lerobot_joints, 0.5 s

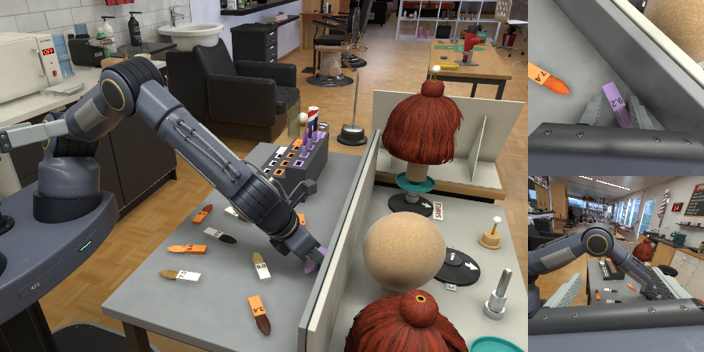R joints 40 -13 26 126 76 79 47, 342 -89 358, 29 95 -7, 93 -27 24, 110. L joints -25 67 -28 63 -40 44 -93, 696 183 18, 42 45 -79, 73 -69 0, 42. Torso joints 467. Base. Camera 836 -460 559, -32 82 -48, 93 36 -2
{"right_j1.pos": 39.7, "right_j2.pos": -12.8, "right_j3.pos": 26.3, "right_j4.pos": 126.3, "right_j5.pos": 75.8, "right_j6.pos": 78.7, "right_j7.pos": 47.4, "right_grip.pos": 100, "left_j1.pos": -25.0, "left_j2.pos": 67.4, "left_j3.pos": -27.6, "left_j4.pos": 63.2, "left_j5.pos": -40.1, "left_j6.pos": 43.6, "left_j7.pos": -93.5, "left_grip.pos": 38, "t1.pos": 467.2, "forward.pos": 0.0, "left.pos": 0.0, "turn_left.pos": 0.0}

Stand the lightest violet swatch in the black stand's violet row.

{"right_j1.pos": 39.7, "right_j2.pos": -12.7, "right_j3.pos": 26.3, "right_j4.pos": 126.3, "right_j5.pos": 75.8, "right_j6.pos": 78.7, "right_j7.pos": 47.4, "right_grip.pos": 100, "left_j1.pos": -25.0, "left_j2.pos": 67.4, "left_j3.pos": -27.6, "left_j4.pos": 63.1, "left_j5.pos": -40.1, "left_j6.pos": 43.7, "left_j7.pos": -93.5, "left_grip.pos": 4, "t1.pos": 467.2, "forward.pos": 0.0, "left.pos": 0.2, "turn_left.pos": 0.0}
